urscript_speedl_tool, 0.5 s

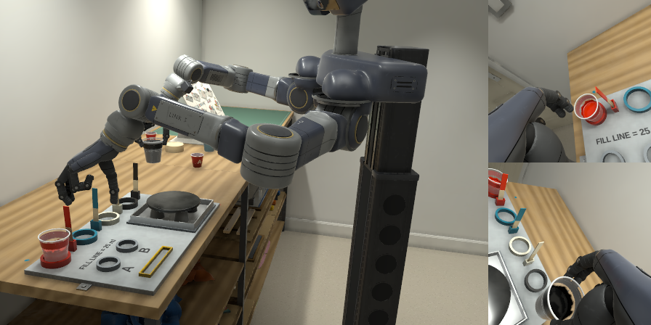R -259 339 1298, 0 100 0, -94 0 -35, 51, tips 16 11 124, 24 77 126, 7 76 125, -10 42 56, -22 42 51. L -311 366 906, 0 100 1, 100 0 6, 76, tips 15 -1 125, 24 -92 126, 6 -92 126, -10 -41 66, -21 -39 60. Base. Camera 538, 1 29 96, 100 -4 0

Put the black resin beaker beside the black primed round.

speedl(in_tool([0.052, 0.126, 0.150, 0.01, 0.00, -0.06]), a=5) # right
rq_move(160) # right
set_thumb([0.000, 0.000, 0.000]) # right
set_index([0.000, 0.000, 0.000]) # right
set_middle([0.000, 0.000, 0.000]) # right
set_ring([0.000, 0.000, 0.000]) # right
set_little([0.000, 0.000, 0.000]) # right
speedl(in_tool([-0.001, 0.000, 0.000, 0.00, 0.00, 0.00]), a=5) # left
rq_move(52) # left
set_thumb([0.000, 0.000, 0.000]) # left
set_index([0.000, 0.000, 0.000]) # left
set_middle([0.000, 0.000, 0.000]) # left
set_ring([0.000, 0.000, 0.000]) # left
set_little([0.000, 0.000, 0.000]) # left
set_base([0.000, 0.000, 0.000])
